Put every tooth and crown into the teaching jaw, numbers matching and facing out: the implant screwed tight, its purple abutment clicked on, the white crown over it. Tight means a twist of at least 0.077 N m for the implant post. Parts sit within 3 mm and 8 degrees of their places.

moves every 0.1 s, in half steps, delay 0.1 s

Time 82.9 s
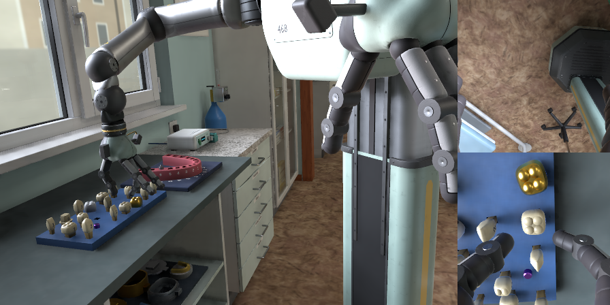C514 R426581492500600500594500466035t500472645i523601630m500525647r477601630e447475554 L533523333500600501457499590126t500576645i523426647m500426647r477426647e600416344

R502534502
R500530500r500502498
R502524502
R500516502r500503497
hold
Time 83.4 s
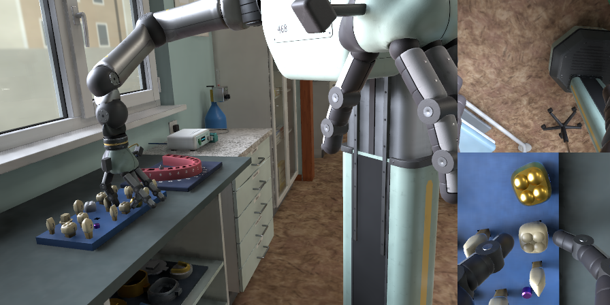C514 R426590492500600500594500466035t500472645i523601630m500525647r477601631e446479552 L533523333500600501457499590126t500576645i523426647m500426647r477426647e600416344

R502500502
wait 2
Rt500502500m500498500r500502498
Rt500505500m500495500
Rt500505500
Rt500505500m500495500
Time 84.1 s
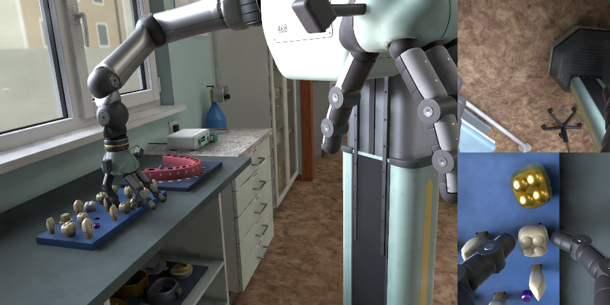C514 R426590492500600500594500466030t500475645i523601630m500523647r477600632e446480552 L533523333500600501457499590126t500576645i523426647m500426647r477426647e600416344

Rt500501500m500498500
Rt500505499i500500499m500493498r500502498
Rt500507497i500497503m500489496r500498501
Rt500509497i500494505m500487495r500495504
R502496500i500493505m500488496r500494505
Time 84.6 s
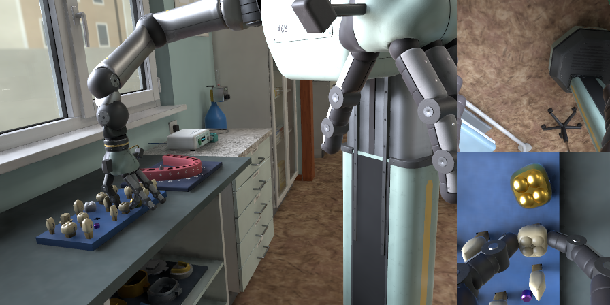C514 R426590492500600500594500466023t500478645i523598633m500519646r477597634e446480552 L533523333500600501457499590126t500576645i523426647m500426647r477426647e600416344

R502486500i500493505r500496503
R500470502i500493505r500497502
R500452502i500493504
R501438506498502500500i500494504r500498502
R503428522500514500500i500495503r500497502
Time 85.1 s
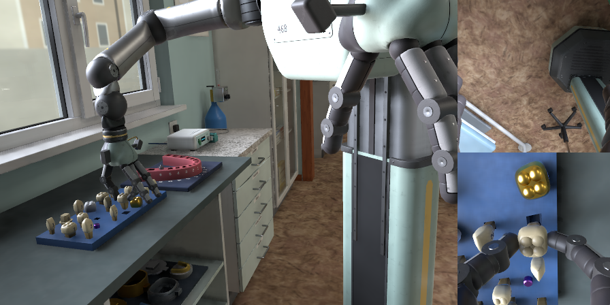C514 R426583492500600500594500466022t500478645i523587641m500519646r477590639e447478554 L533523333500600501457499590126t500576645i523426647m500426647r477426647e600416344

R500424546500530500500t500509497i500495503r500498501e524464545
R498444577500546498500i500497501
R497466601500556498500
R495486607500560498500i500498501
R495496605500562500500i500496502
